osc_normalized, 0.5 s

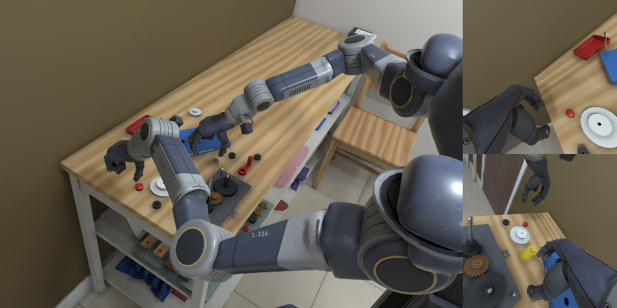R 530 -185 98, -1 0 -100, 90 43 0, 61, tips 15 9 125, 24 85 125, 6 84 125, -10 40 66, -21 39 60. L 663 21 105, 0 0 -100, -100 9 0, 39, tips 15 -20 124, 24 -73 125, 6 -74 125, -10 -40 66, -22 -39 59. Base. Camera 212 556 820, 24 -71 -66, -89 -43 15

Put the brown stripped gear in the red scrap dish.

[-0.372, 0.428, -0.076, -0.009, 0.004, -0.536, -0.26, 0.000, 0.000, 0.000, 0.000, 0.000, 0.000, 0.000, 0.000, 0.000, 0.000, 0.000, 0.000, 0.000, 0.000, 0.000, 0.000, 0.000, 0.000, 0.000, 0.000, 0.000, 0.20, 0.000, 0.000, 0.000, 0.000, 0.000, 0.000, 0.000, 0.000, 0.000, 0.000, 0.000, 0.000, 0.000, 0.000, 0.000, 0.000, 0.000, 0.000]
